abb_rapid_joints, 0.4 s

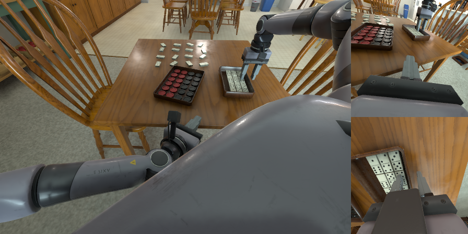R joints -53 113 19 54 123 -72 15, 394 -669 31, -1 -2 -100, -67 -74 2, 39. L joints 74 -11 -110 94 -14 -40 -83, 321 -281 48, 35 -91 -24, -93 -36 1, 0. Torso joints 211. Camera 122 -47 403, 54 -40 -74, -60 -80 0
T_ROB_R: MoveAbsJ [-52.9,113.1,19.4,53.6,122.6,-71.7,14.6], vmax, fine, tool0;
T_ROB_R: g_MoveTo 39.4;
T_ROB_L: MoveAbsJ [74.3,-11.2,-109.7,93.9,-13.6,-39.6,-82.6], vmax, fine, tool0;
T_ROB_L: g_MoveTo 0.0;
Set_torso [210.8];

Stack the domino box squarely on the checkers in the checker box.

T_ROB_R: MoveAbsJ [-52.8,113.1,19.4,53.6,122.6,-71.7,14.7], vmax, fine, tool0;
T_ROB_R: g_MoveTo 0.4;
